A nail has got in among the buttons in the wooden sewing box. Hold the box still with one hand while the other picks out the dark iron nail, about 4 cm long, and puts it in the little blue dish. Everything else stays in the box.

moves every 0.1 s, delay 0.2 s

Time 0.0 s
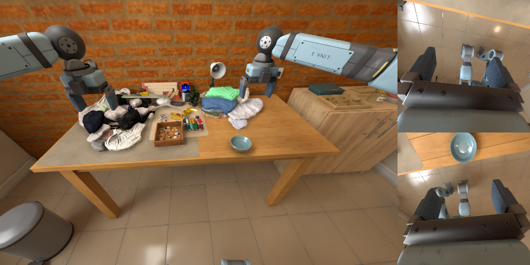C539 R558555381500600500600500507094e633522316 L419554353500600500600500508094e350521282

hold
R500502500 L500502500
R500509500e500509500 L500508500e500509500
R500517500e500517500 L500517500e500517500
R500523501e500522500 L500523501e500521500
R500525500e500523500 L500525501e500523500
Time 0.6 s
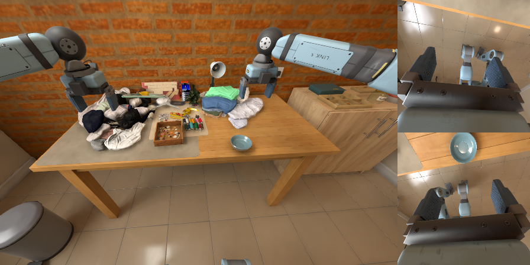C539 R558556381500600500600500507094e633521316 L419554353500600500600500508094e350520282

R500525500e500523500 L500524500e500523500
R500523500e500522500 L500523499e500523500
R500521500e500522500 L500522500e500522500
R500520500e500521500 L500521500e500521500
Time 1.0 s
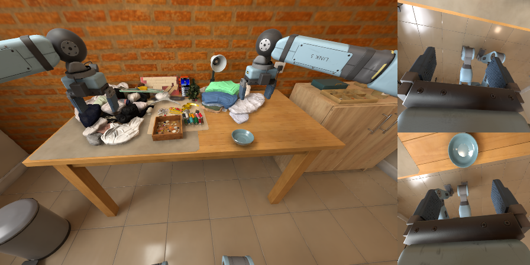C539 R558557381500600500600500507094e633521316 L419555353500600500600500508094e350521282

R500517500e500519500 L500517500e500519500
R500510500e499514500 L500510500e501514500
hold
hold
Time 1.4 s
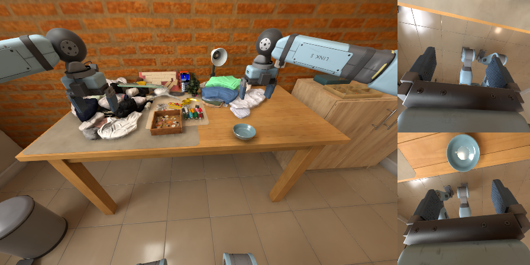C539 R558556381500600500600500507094e633521316 L419555353500600500600500508094e349521282

hold
hold
hold
R485506503502500500493 L503505508500500497494
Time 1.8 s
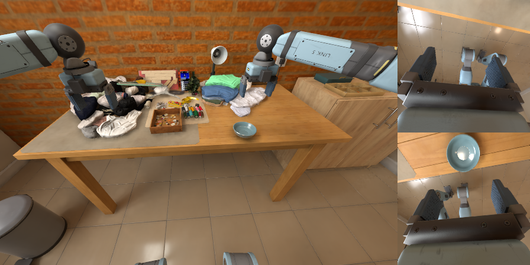C539 R558554381500600500600500507094e633521316 L419553353500600500600500508094e350521282

R469510506504501500483 L506510517501500495485
R459513508505501500500 L507514524501499493500
R456514509505501500490 L509515526501499492479
R454514509506501500500 L510515527501499492500
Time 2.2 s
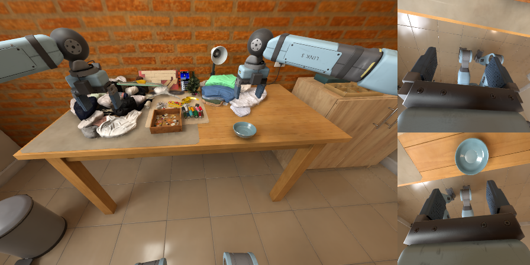C539 R549557383500600504600500507077e628522319 L420556358505600500600495508080e351522284

R453515509506501500491 L510515528501499492491
R453516509506501501500 L510515529501499491500
R453515509506501501490 L510516529501499491491e512509513
R454514509506501500500 L510516529501500492500
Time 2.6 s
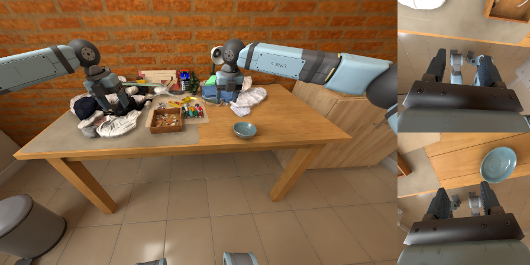C539 R528564387500599512600499505058e614523326 L425562371518598501598482509061e355527290

R454514509506501500490 L510515529502500492491
R454515509506501501500 L510515529502499491500
R453514509506501500490 L510515529501499491490
R453514509506501500500 L510515528501499491500
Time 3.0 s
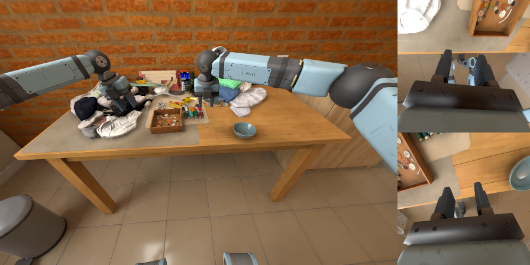C539 R507571391500598521600499503038e597526332 L429570384531595503595469510043e362533296

R454514509506500501491 L510515528502499491491
R454514509506500501500 L510515529502499492500
R454514509506501500490 L510516529501499492500e523511515
R453514509506501500500 L509515528501499491500
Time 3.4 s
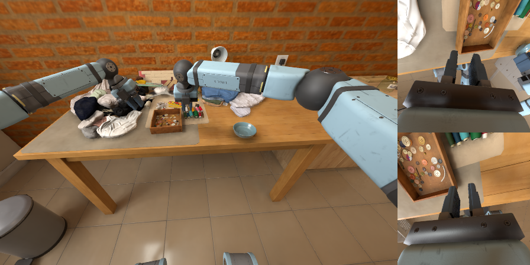C539 R487577394500596529600500502019e578529334 L433577396544590505589456510024e370540303

R454514509506501500500 L509515527501499492500
R456515509506501500500 L508515524501499493500
R460516508506501501500 L508515520501499494497
R468517506504501501500 L505513516501500496500
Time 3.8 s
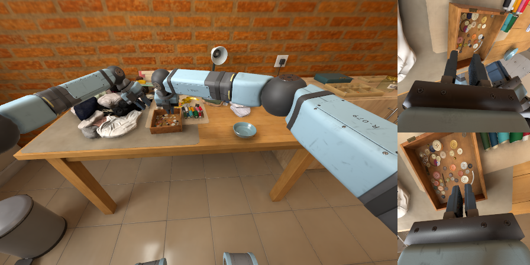C539 R466584398500593537600499500008e556533333 L438583409554584506583445511024e381545310

R478516505503500500500 L504511512
R489510503 L502506506
L501502502
hold
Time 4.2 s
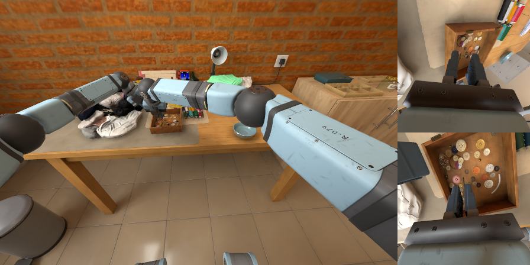C539 R453591401500591542600500500008e538538328 L440589415559581507580441511021e391549314

hold
hold
hold
hold
R500507505 L500506500
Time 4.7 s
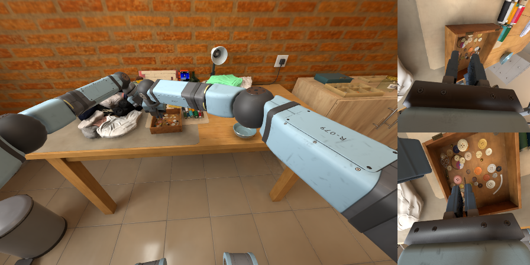C539 R453591401500591542600500500008e537538328 L440589415558581507580441511021e391549314

R500514510 L500513501
R500518512 L500517502
R500517512 L500516502
R500514511 L501514501
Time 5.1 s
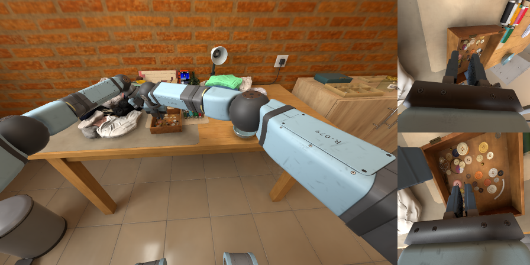C539 R453595404500591542600500500008e535540327 L440593416558581507580441511021e392551314

R499510508 L501511501
R500506504
L500501500
hold
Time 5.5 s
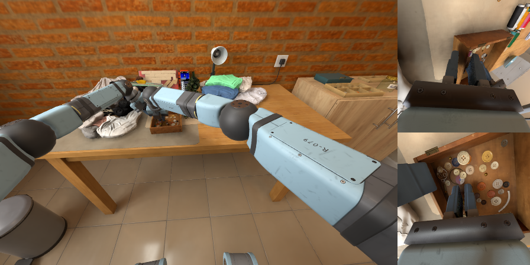C539 R453601408500591542600500500008e528545323 L440598416559581507580441511021e394554315

L500500500500500500497
hold
L500500500
L500500500500500500497
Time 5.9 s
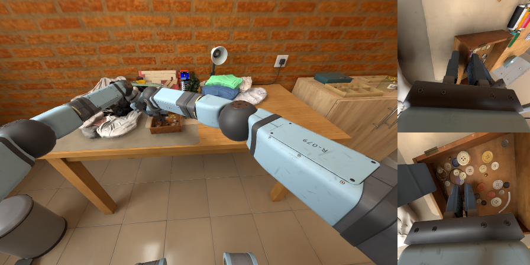C539 R453601408500591542600500500008e528545323 L440598416558581507580441511018e394554315

hold
L500500500500500500497
hold
L500500500500500500497
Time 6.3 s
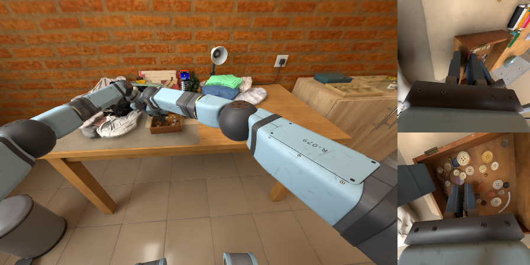C539 R453601408500591542600500500008e528545323 L440598416558581507580441511012e394554315

hold
hold
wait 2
R500505500
R500510500500500500522
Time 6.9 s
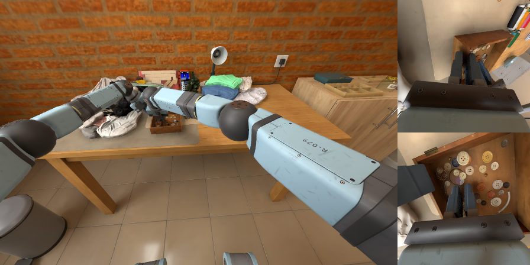C539 R453601408500591542600500500008e528545323 L440598416558581507580441511009e394554315

R500508500
hold
hold
L500501500500500500497
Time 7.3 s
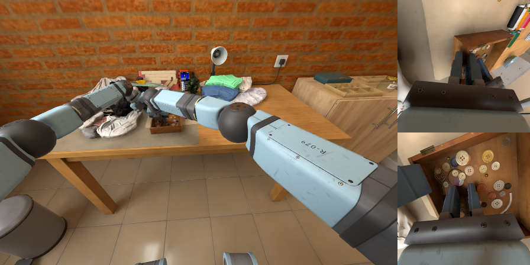C539 R453603408500591542600500500028e528546323 L440598416558581507580441511009e394554315

hold
hold
hold
R500502500
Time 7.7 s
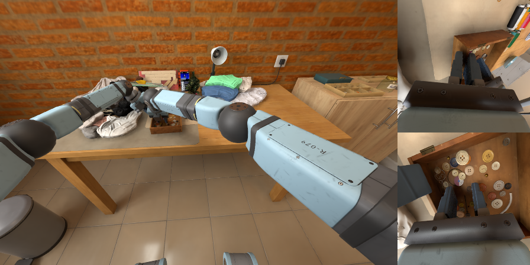C539 R453603408500591542600500500030e528546323 L440598416558581508580441511009e394554315

R500500500
R500498500
R500497501
hold
R499500500
R499500500500500500479
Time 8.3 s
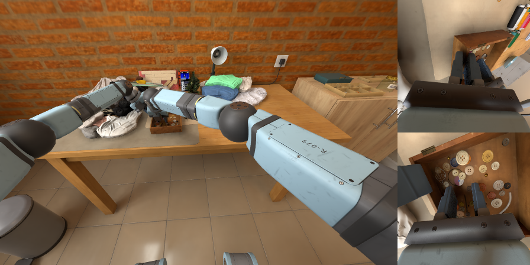C539 R453602408500591542600500500030e528546323 L440598416558581508580441511008e394554315

R500500500
hold
hold
hold
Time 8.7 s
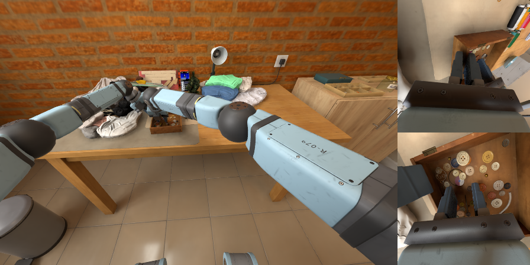C539 R453602408500591542600500500027e528546323 L440598416558581508580441511008e394554315

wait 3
R500504500
R500508500500500500492
R499506500
hold
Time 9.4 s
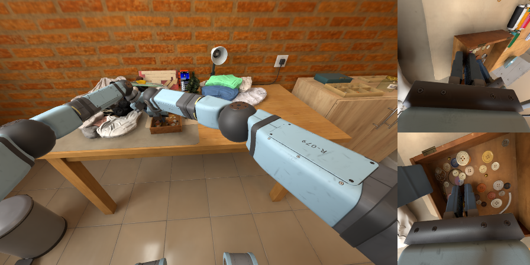C539 R453602408500591542600500500008e528546323 L440598416558581508580441511008e394554315

hold
hold
hold
hold
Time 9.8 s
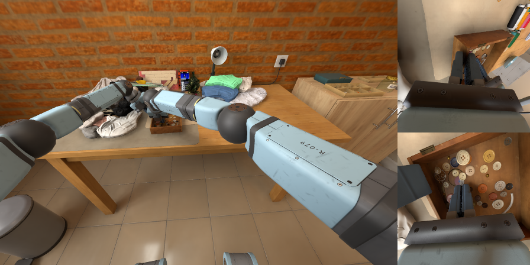C539 R453603408500591542600500500001e527547323 L440598416558581508580441511008e394554315

hold
R500501500
R500497500
R501492499
R504483497
R507474495
R509468492
R510467491
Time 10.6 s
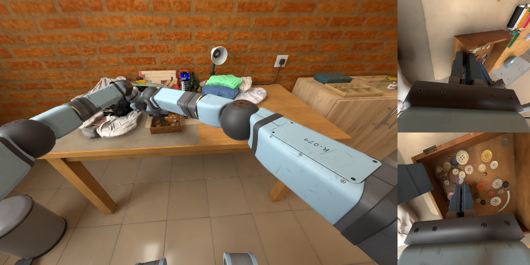C539 R454599407500591542600500500001e530544325 L440598416558581508580441511008e394554315

R507479494
hold
hold
L500501500
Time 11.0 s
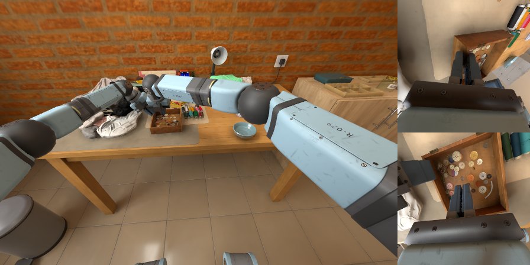C539 R458587404500590543600500500001e540536329 L440598416558581508580441511008e394554315

hold
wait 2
R499500501
hold
hold
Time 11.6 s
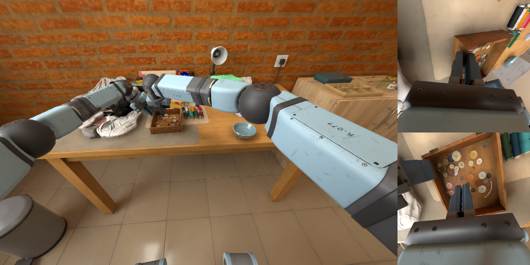C539 R458587404500591542600500500001e540536329 L440598416558581508580441511008e394554315

hold
R515499498
R530498495
R541498494
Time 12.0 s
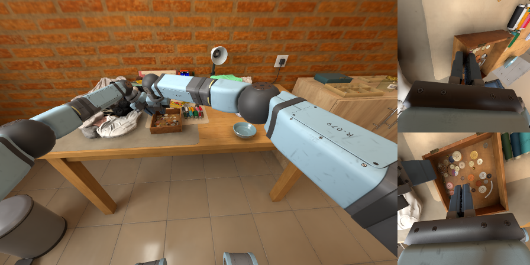C539 R458587404500591542600500500001e540536329 L440598416558581508580441511008e394554315

R546499492 L500501500
R549499492
R550499492
R551500491
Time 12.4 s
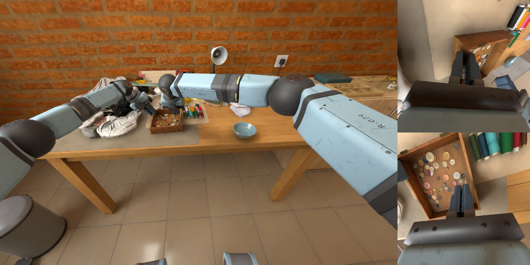C539 R476586401500590543600500500001e561533334 L440598416558581507580441511008e394554315

R551501491
R551501492
R551500492
R550500492
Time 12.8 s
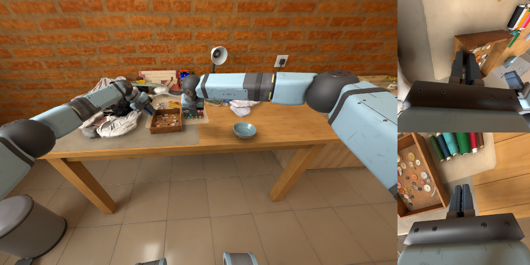C539 R499586397500590543600500500001e585531334 L440598416558581507580441511008e394554315

R550500491
R550501491
R550501492
R550501492
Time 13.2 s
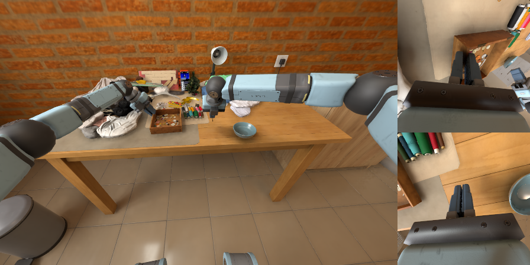C539 R521585393500590543600500500001e606529329 L440598416558581507580441511008e394554315

R549502492
R547506492
R544509493
R536512494
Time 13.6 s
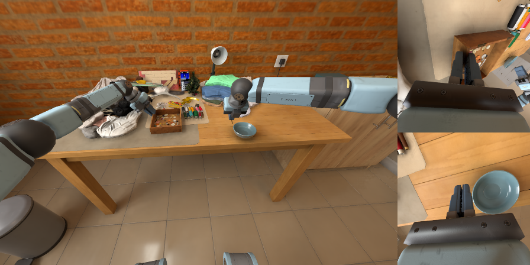C539 R543586390500590543600500500001e626529321 L440598416558581507580441511008e394554315

R526513496
R514508498
hold
hold
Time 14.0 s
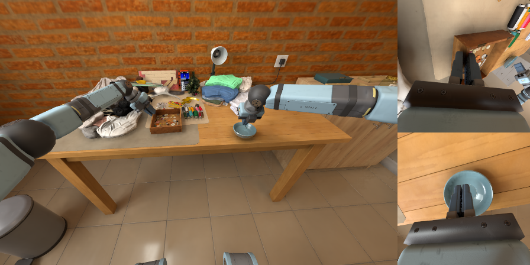C539 R557591388500590543600500500001e638532313 L440598416558581507580441511008e394554315

hold
R499510501
R499519501
R499524501
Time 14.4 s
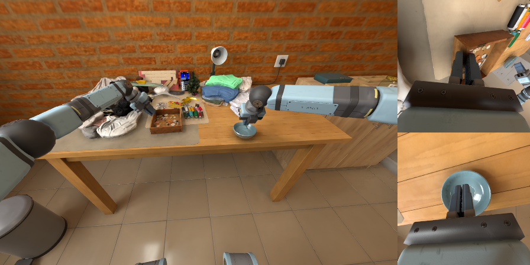C539 R558591388500590543600500500001e639532312 L440598416558581507580441511008e394554315

R499522501
R499518501
R500512501500500500512
R500506501
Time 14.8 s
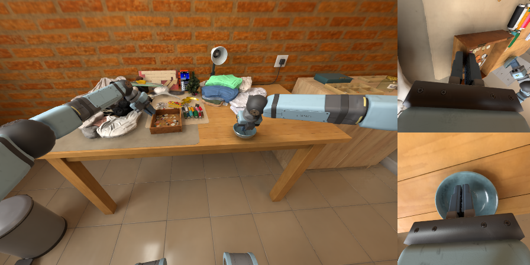C539 R557601388500591542600500500001e638536313 L440598416558581507580441511008e394554315

R500502500
hold
hold
hold
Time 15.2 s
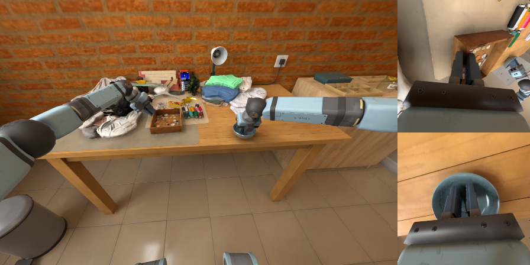C539 R557603388500590543600500500013e637538314 L440598416558581507580441511008e394554315

R500502499499500500500
hold
hold
R500493500 L500501501500500500514
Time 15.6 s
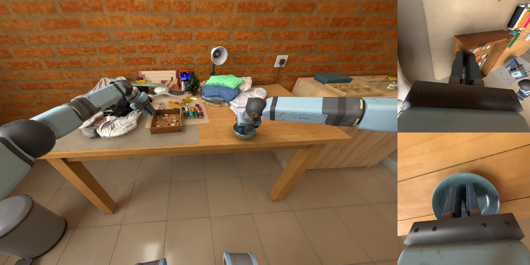C539 R557603388500591542600500500013e637538314 L440598416558581507580441511008e394554315

R500483499500500500507
R500473497
R500468493500500500524e505483496 Le500499500
R500467486 L500498499
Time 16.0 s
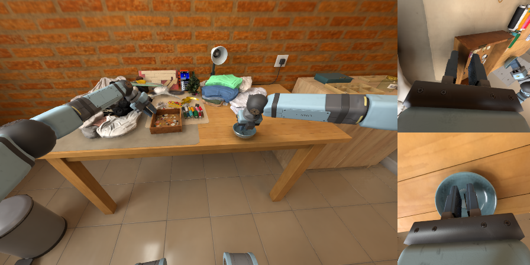C539 R557598387500591542600500500014e638536313 L440598416558581507580441511022e394554315

R500469480500500500513 L500496500
R500474478 L500490500
R500480481 L500482499500500500503e495490501
R500488489 L496474497e489484499
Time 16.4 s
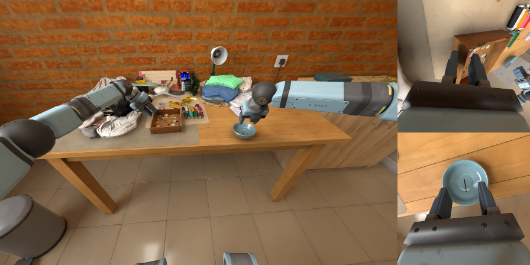C539 R557584381500591542600500500051e641530310 L440597416558581507580441511022e394554315

L493469493500500500515
L486469487
L481471481500501500510
L481473481
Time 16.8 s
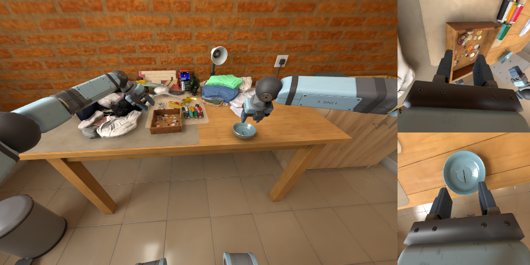C539 R557580377500591542600500500051e644527308 L438585414558581508580441511040e389548313

L484478484
L491489491
hold
hold
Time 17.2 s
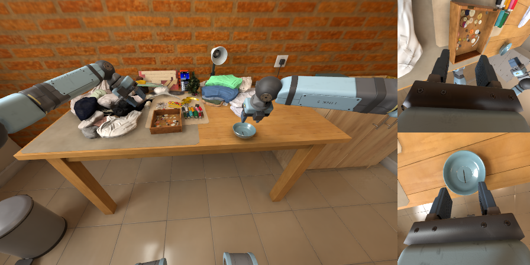C539 R557580377500591542600500500051e644527308 L430575406558581508580442510050e377544307

L500500500
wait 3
R501499500
hold
hold
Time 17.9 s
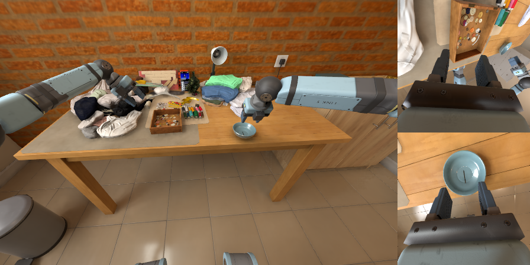C539 R557580377500591542600500500051e644527308 L430574406558581507580441510050e376544307

hold
hold
hold
hold
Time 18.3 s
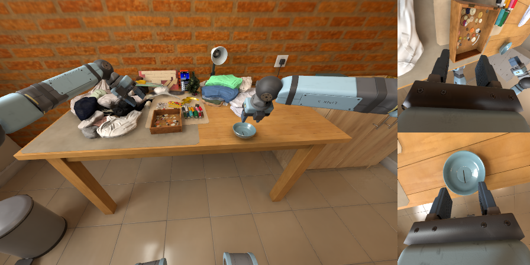C539 R557580377500591542600500500051e644527308 L430574406558581507580441510050e376544307

hold
hold
hold
hold
